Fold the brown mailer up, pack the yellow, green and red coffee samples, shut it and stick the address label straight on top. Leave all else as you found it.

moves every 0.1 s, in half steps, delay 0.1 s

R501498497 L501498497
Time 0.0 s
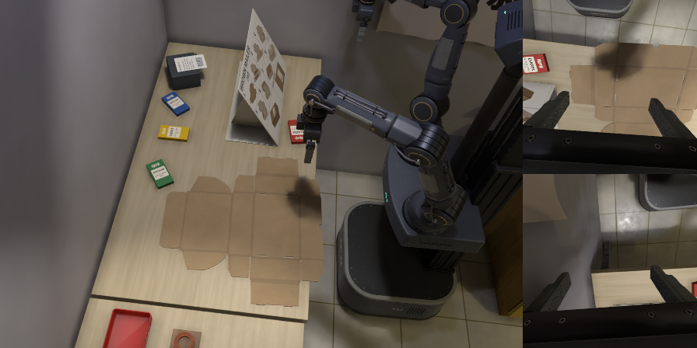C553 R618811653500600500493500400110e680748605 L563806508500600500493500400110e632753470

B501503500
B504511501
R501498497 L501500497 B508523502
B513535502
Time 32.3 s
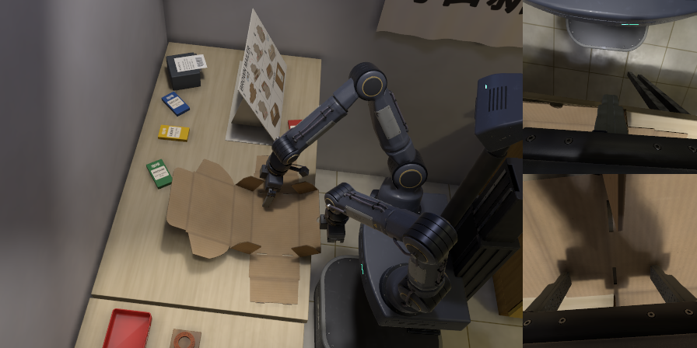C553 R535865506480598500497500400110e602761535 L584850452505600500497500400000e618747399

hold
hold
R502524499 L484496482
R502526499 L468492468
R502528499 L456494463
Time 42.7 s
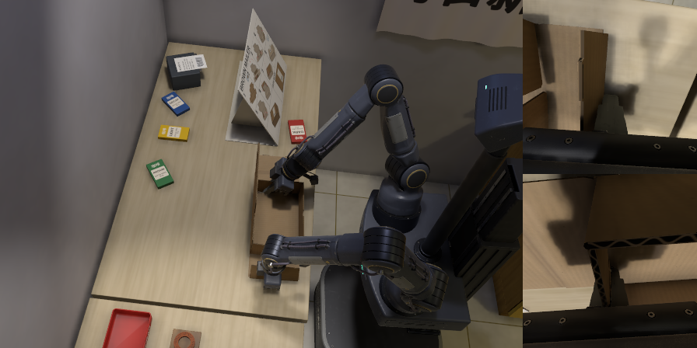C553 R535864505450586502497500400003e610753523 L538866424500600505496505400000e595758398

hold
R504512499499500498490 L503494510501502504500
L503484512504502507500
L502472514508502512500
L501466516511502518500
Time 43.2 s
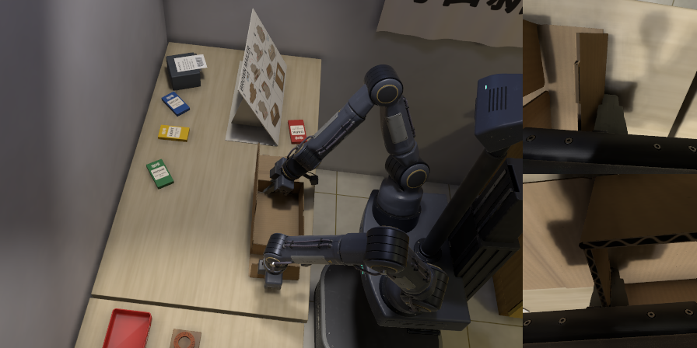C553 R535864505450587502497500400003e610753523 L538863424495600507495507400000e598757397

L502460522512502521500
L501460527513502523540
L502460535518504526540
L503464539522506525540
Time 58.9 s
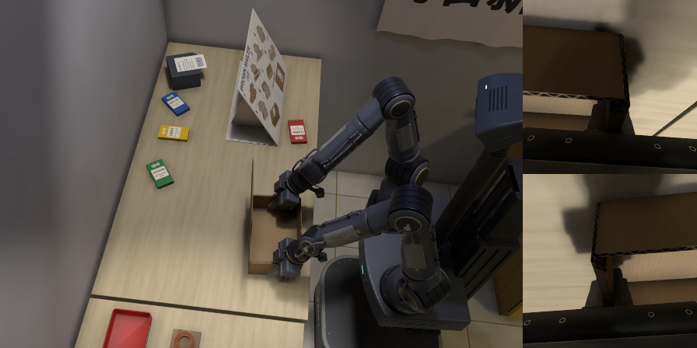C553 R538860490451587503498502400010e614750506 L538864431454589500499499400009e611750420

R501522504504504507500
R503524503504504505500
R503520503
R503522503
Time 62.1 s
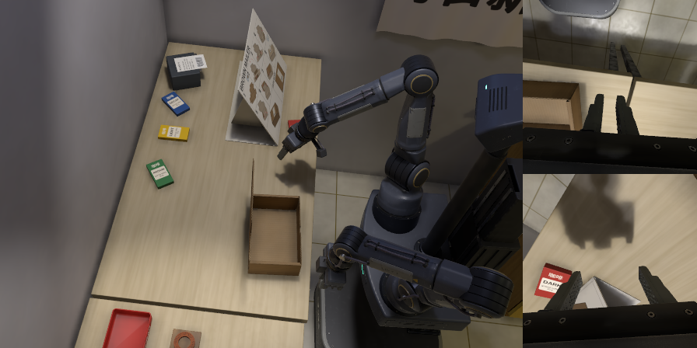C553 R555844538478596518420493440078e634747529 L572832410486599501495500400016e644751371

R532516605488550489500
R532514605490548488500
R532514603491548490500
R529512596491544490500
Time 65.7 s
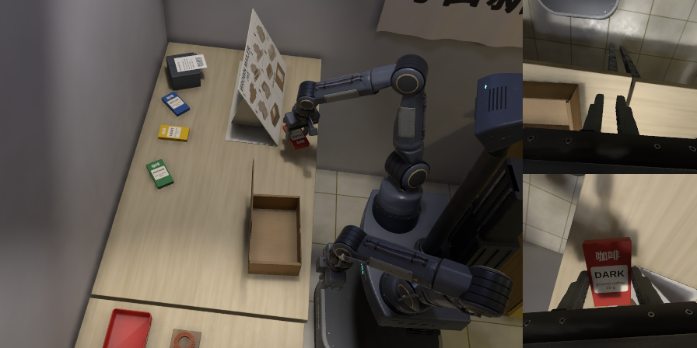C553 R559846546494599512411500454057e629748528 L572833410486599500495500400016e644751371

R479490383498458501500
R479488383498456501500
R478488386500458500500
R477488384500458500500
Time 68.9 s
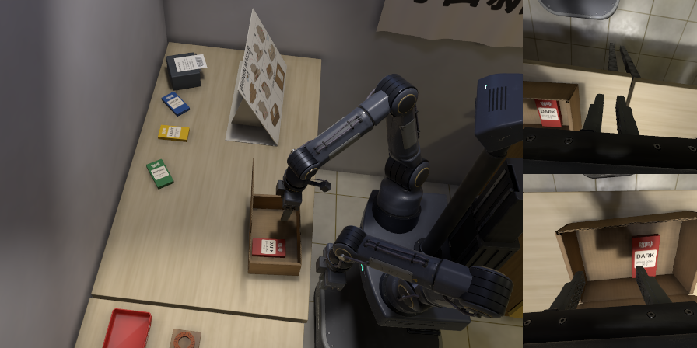C553 R549836476486599500497499400070e621748516 L572833409486599500495500400016e644752371

R542490611
R541490609502502499500
R540488609
R538488604
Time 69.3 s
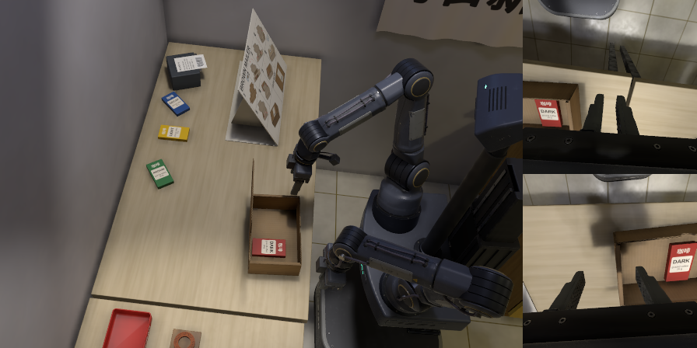C553 R557834499486599500496500400070e634747528 L572833409486599500495500400016e644751371

R525492566
R512496526
hold
hold
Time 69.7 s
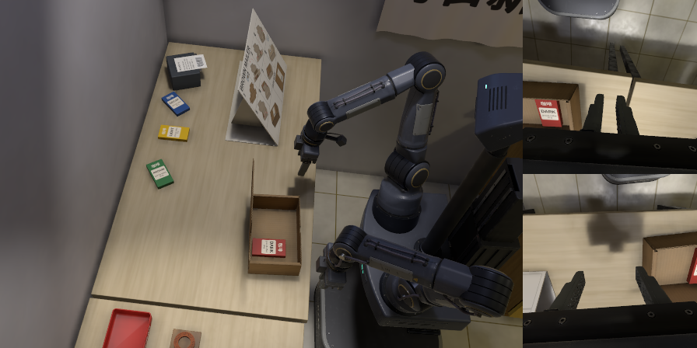C553 R561832511486599501496500400070e639747532 L572833410486599500495500400016e644751371

B501499499
B505492490
B512480474
B519466457
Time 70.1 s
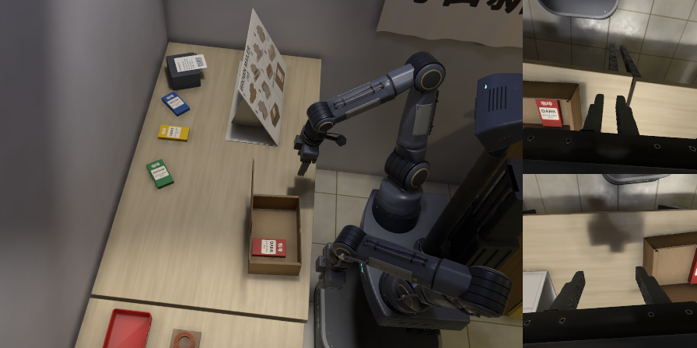C553 R561832513487599501494501400070e639747536 L570833412486599501494500400016e640752375

R498502507498500501500 B524455445
B527450439
B525454442
B521462452
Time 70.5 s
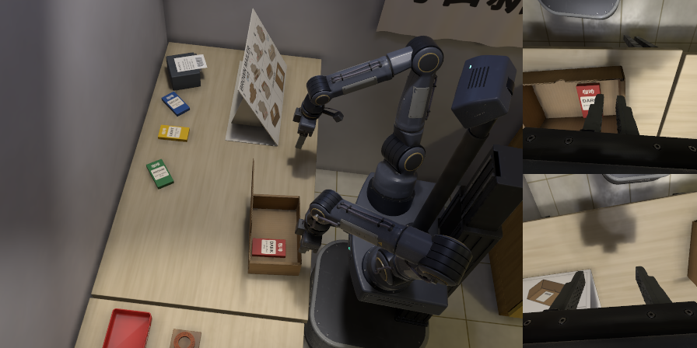C553 R562832548487599503479500402070e644747558 L556833446486599503478500402016e618751399

R504498495 B514476469
R505496493 B507489485
hold
B500500500
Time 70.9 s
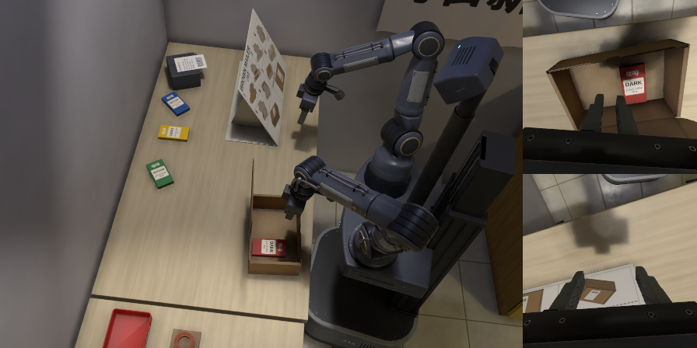C553 R565833564487599504471500404070e647747565 L551833464486599504470499404016e611752407

B501498498
B502496496
B502496495
B503496495
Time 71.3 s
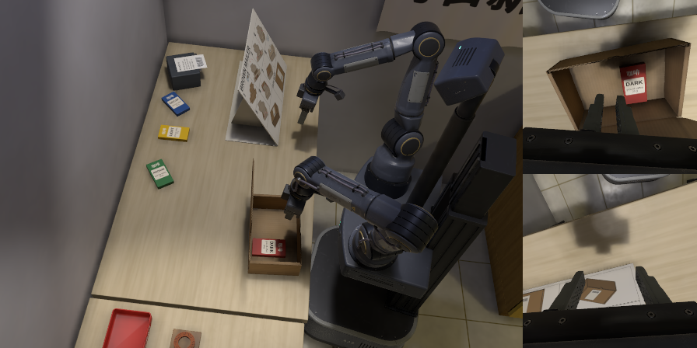C553 R565832565487599504470500404070e647747566 L550833465486599504470500405016e610751409

B503495493
B504494492
B504493492
B504493491
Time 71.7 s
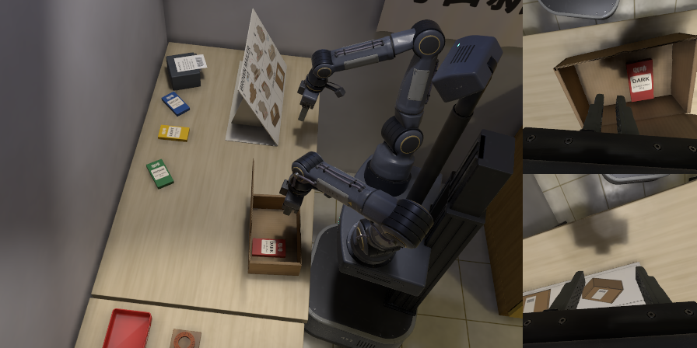C553 R566832569487599504468500405070e648747569 L549833469486599504468500405016e608751413

B504492490
B505492489
B506491489
B506491489
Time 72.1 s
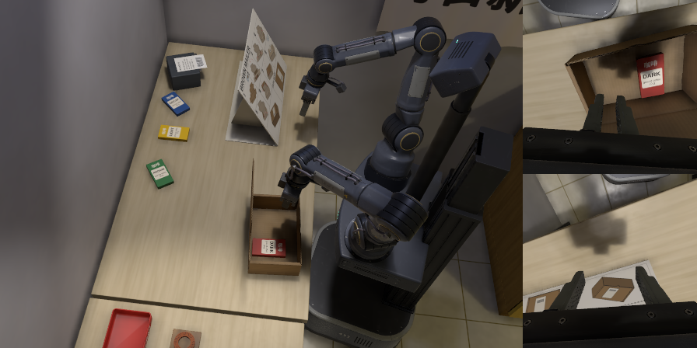C553 R568832575487599505466500406070e649747573 L548833476487599505465500406016e605751418

B505491488
B505491488
B506490487
B506490488
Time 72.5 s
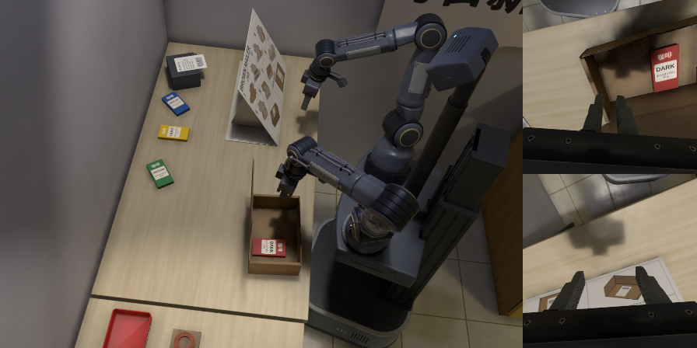C553 R570832582487599505463500407070e651747577 L547833483487599505462500407016e601751423

B506490487
B506490488
B506490488
B506491488
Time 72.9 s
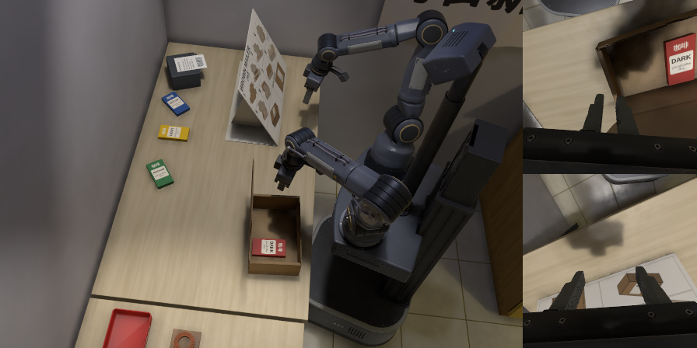C553 R572832589487599506459500409070e653747581 L545833492487599506459500409016e598751430

B505492488
B505492489
B505492490
B505492491
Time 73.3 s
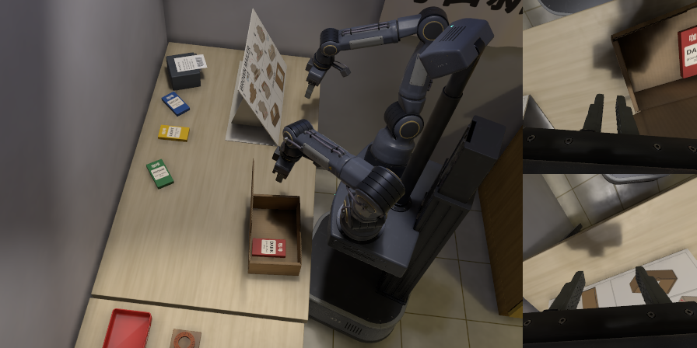C553 R575832596488599506456500410070e655747585 L544833499487599506456500410016e595751435

B504492491
B503493492
B503494492
B503495493
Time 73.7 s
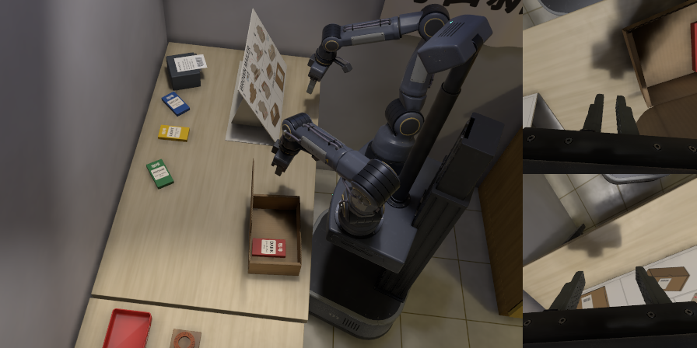C553 R577832601488599506454500411070e657747588 L544833505487599506454500411016e593751440

B503496494
B502497496
B502498497
B501498498
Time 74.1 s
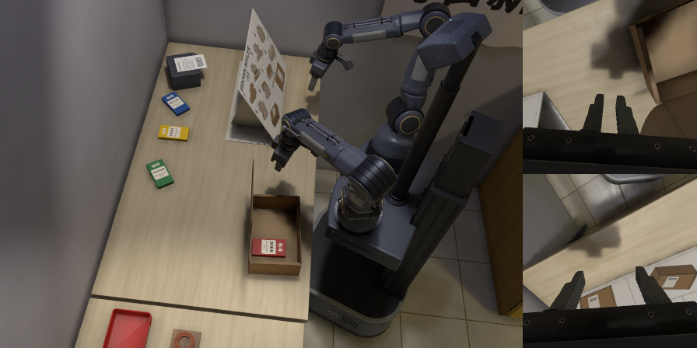C553 R578832604488599506453500412070e658747589 L544833508487599506452500412016e592751442

hold
hold
hold
hold
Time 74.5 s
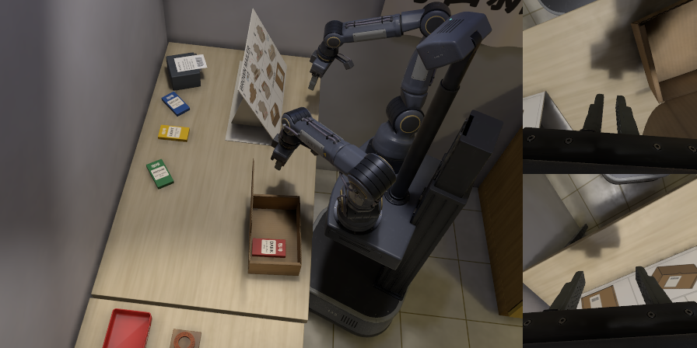C553 R578832605488599506452500412070e658747590 L544833509487599507452500412016e592751443

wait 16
R501496499 L501496499
R501488499e500488500 L501488499e500488500
R501474499e500476500 L501476499e500474500
R503462500e500462500 L503462500e500460503
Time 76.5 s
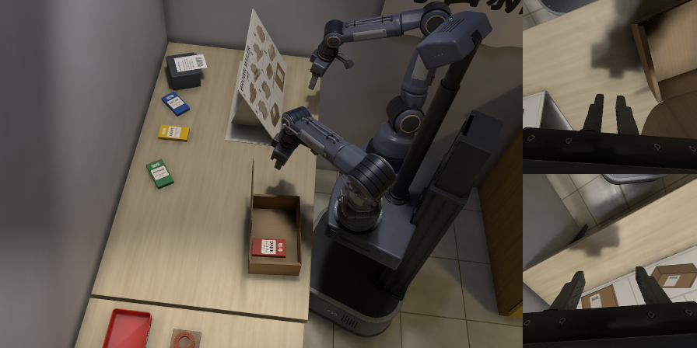C553 R578830604488599506452500412070e658745590 L544830509487599507452500412016e592749442

R503454500e500458500 L503454500e500458500
R501444499e503456500 L501442499e499458496
R501446499e503456500 L501446499e500458497
R501452499e500456500 L501454499e500456500
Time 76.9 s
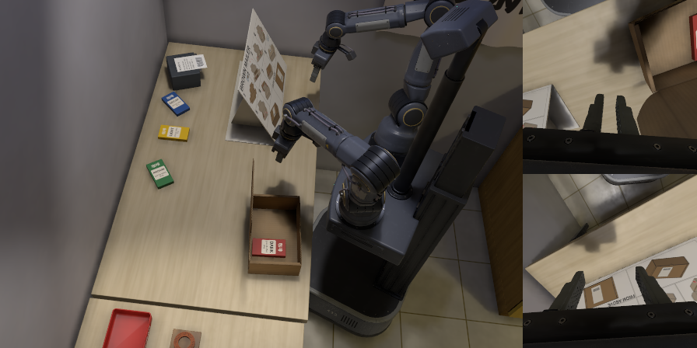C553 R578819604488599506452500412070e659736590 L544819509487599507452500412016e592741442

R501458499e499456499 L503460500e500456503
R500456500e500456500 L501456499e500456500
R503454500e500456500 L501454499e500456500
R503456500e500456500 L501454499e500456500
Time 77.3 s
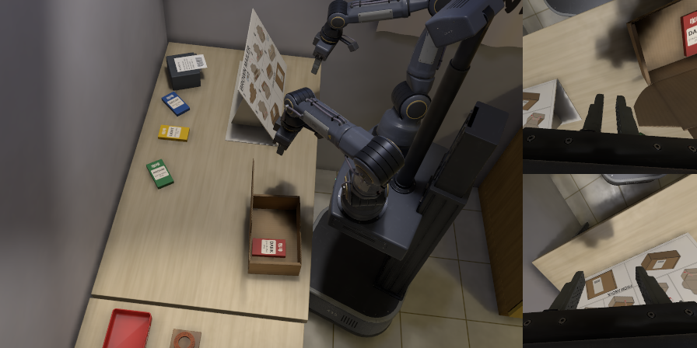C553 R578810605488599506452500412070e659727590 L544811509487599507452500412016e592732442

R501456499e500456500 L503454500e500456500
R501458499e499458501 L503458500e500456500
R501454499e500456500 L501456499e500456500
R503454500e500456500 L501454499e500456500
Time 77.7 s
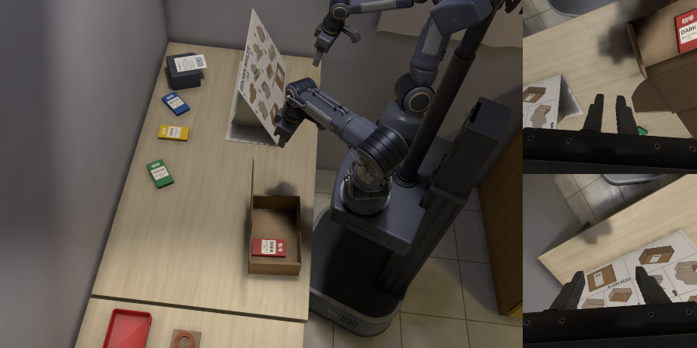C553 R578802605488599506452500412070e659718590 L544802509487599507452500412016e592723442

R501456499e500456500 L501456499e500456500
R503456500e500456500 L501456499e500456500
R501458499e497456500 L501460499e500456503
R501466499e497458500 L503466500e500456506
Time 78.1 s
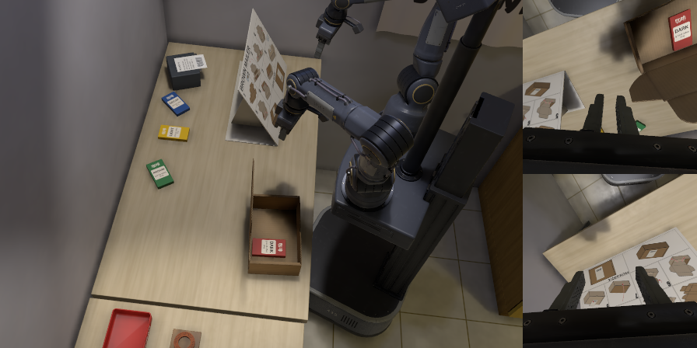C553 R578793605488599506453500412070e659709590 L544793509487599507452500412016e592713442

R501478499e494466500 L503478500e500464506
hold
hold
hold
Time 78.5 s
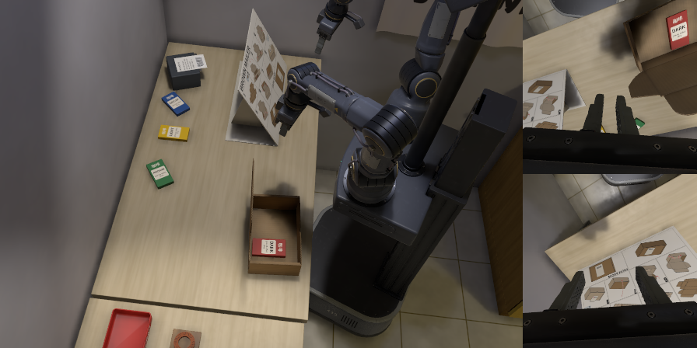C553 R578790605488599506452500412070e658705589 L544791509488599506452500412016e592709443

hold
hold
L468522512500496503540
L432546526503492506540
L412560534501490507540
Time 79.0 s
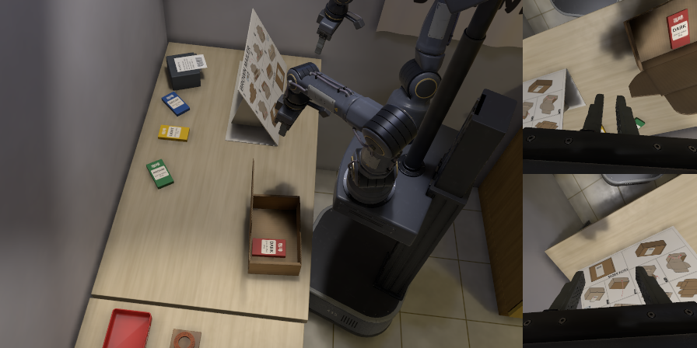C553 R578790604488599507452500412070e658705590 L540793511486599506454499411016e591705453

L413560532503488506540
L413562532504488507540
L413562532502490509540
L413560532502490509536
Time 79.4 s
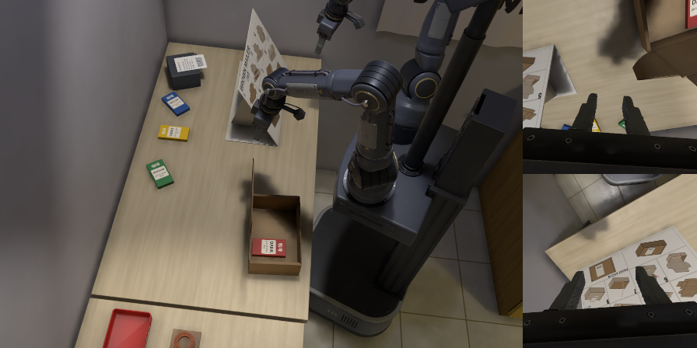C553 R578790605488599507452500412070e658705590 L522806518482598507461499408049e583704479

L415560534504490507500
L415560534504490507500
L412562534502488509500
L413560532502488509500
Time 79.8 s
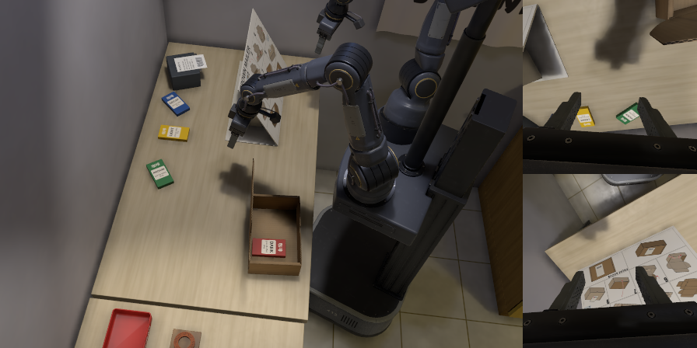C553 R578790605488599507452500412070e658705590 L504819525477597506467498405078e569712496

L415562534504490507500
L415560534504490507500
L415560534504490507500
L415560534502488509500
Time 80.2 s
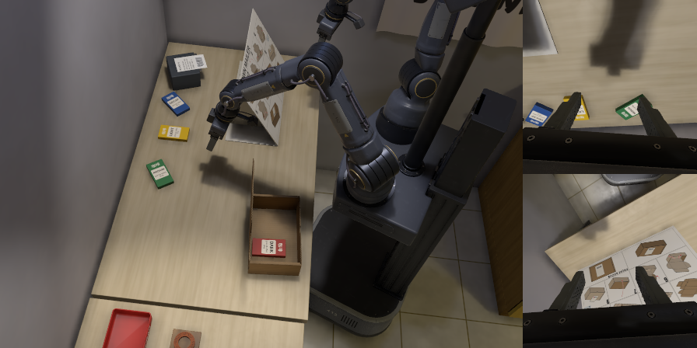C553 R578790605488599507452500412070e658705589 L486831532472596506475498403078e555725507

L415560534501488507500
L417556542503490506500
L422554554504490507500
L437542573502490509500
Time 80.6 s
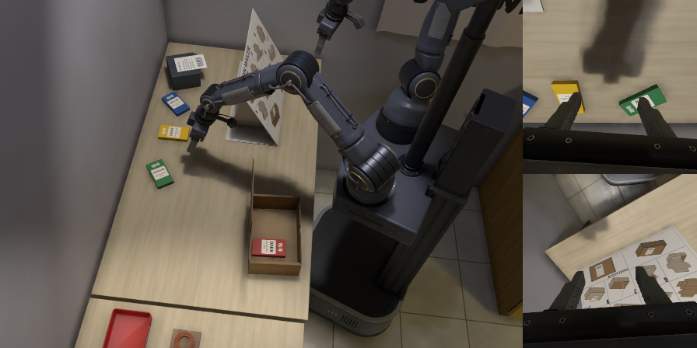C553 R578790605488599506452500412070e658705590 L468844540468594504483499402078e545743516

L454528590502490509500
L470514605504490507500
L481506601504490507500
L491502565
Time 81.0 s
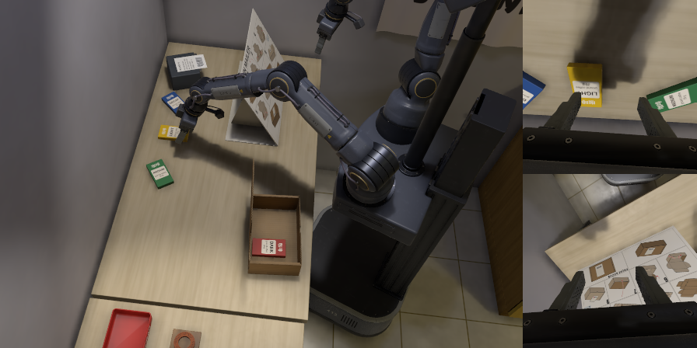C553 R578790605488599506452500412070e658705590 L459849559463593503490500400078e544759527

hold
hold
hold
hold
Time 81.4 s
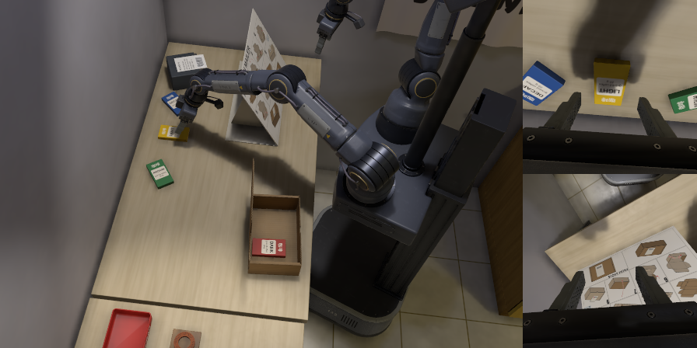C553 R578790605488599506452500412070e658705590 L458850564461592503492500400078e544762529

L501498499
L496510498501500499500
L487530501506502495500
L480550499509504492500
L477554499507504493500
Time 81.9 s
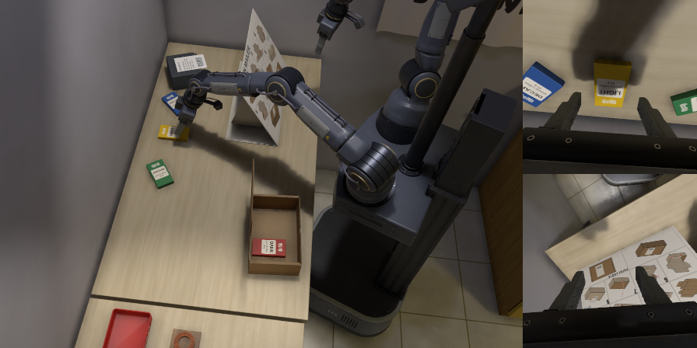C553 R578790605488599506452500412070e658705590 L457854565464593506491503400078e540768526

L479548500504502496476
L484536501
L492522500
hold
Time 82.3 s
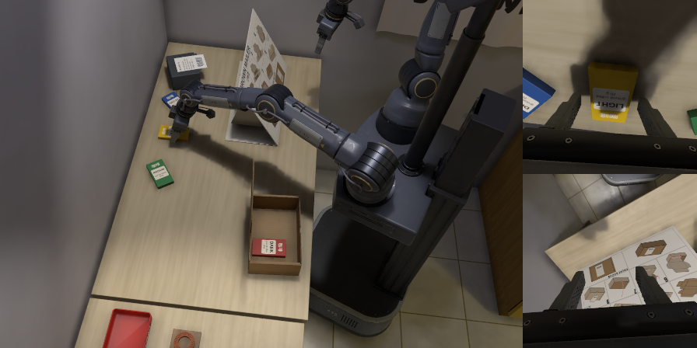C553 R578790605488599506452500412070e658705590 L452863565466594509490506401077e536780524

hold
hold
L501498499
hold
hold
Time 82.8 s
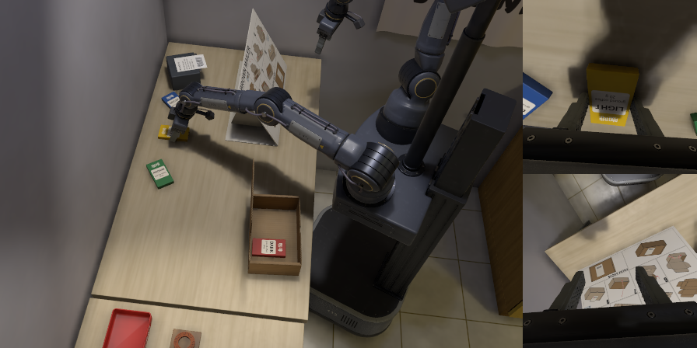C553 R578790605488599506452500412070e658705590 L452864565466594509490506401057e536781524

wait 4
L503496497
hold
hold
hold
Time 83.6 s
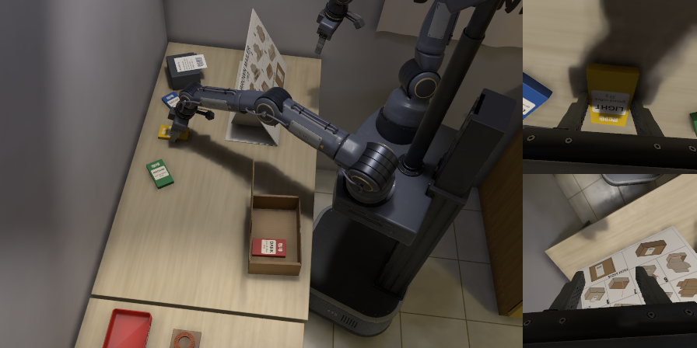C553 R578790605488599506452500412070e658705590 L452864565466594509490506401057e536780524

L516470482
L534442469
L553424457
L568436447
